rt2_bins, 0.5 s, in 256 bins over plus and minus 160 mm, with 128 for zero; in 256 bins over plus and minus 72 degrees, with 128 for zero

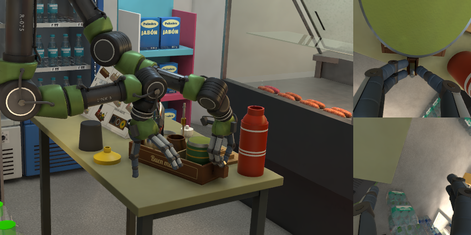R 396 -149 116, 32 -27 -91, 71 -57 41, 126, tips 0 -75 146, 12 74 147, -12 74 147. L 620 13 76, 0 -2 -100, 76 65 -1, 14, tips 0 16 145, 12 -15 146, -12 -15 147. Base. Camera 250 -1534 666, 14 95 -28, 99 -13 5

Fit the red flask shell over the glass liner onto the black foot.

0 128 128 128 128 128 128 0 128 128 128 128 128 128 128 128 128 128 128 152 128 128 128 221 128 128 128 128 127 128 128 127 128 128 128 128
